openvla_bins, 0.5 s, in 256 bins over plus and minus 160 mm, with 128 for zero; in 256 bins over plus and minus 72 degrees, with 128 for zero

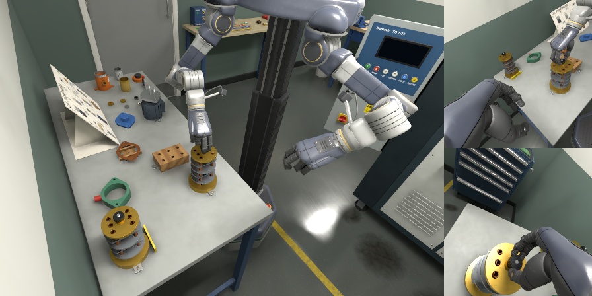R -67 -7 897, -7 75 66, 30 65 -70, 19, tips 14 30 124, 24 64 125, 6 63 125, -10 41 58, -21 40 53. L 209 40 680, -16 48 86, 97 -10 23, 28, tips 15 -25 125, 24 -68 126, 6 -69 126, -10 -40 66, -22 -39 60. Base. Camera 1613, 8 -75 -66

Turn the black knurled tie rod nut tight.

128 128 128 120 200 192 10 128 128 128 128 128 128 128 128 128 128 129 126 127 129 127 128 128 128 128 128 128 76 128 128 128 128 128 128 128 128 128 128 128 128 128 128 128 128 128 128
